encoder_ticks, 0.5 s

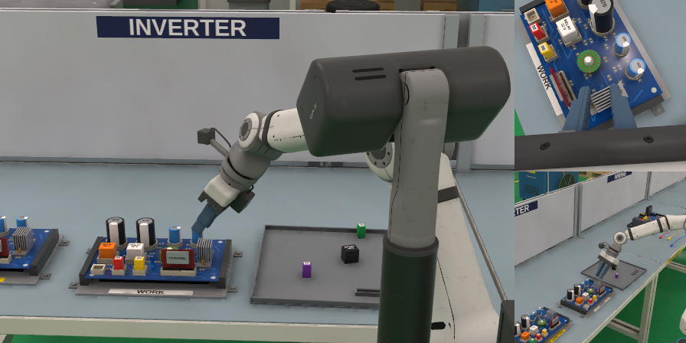R joints -30 24 89 27 43 -50, 592 382 905, 23 49 -84, 90 -44 -1, 22. Torso joints 277. Camera -789 309 1578, 92 -2 -38, -2 -100 0
1711,2316,3058,2357,2537,1479,22,277

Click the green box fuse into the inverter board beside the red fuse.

1805,2259,3159,2264,2434,1678,22,277
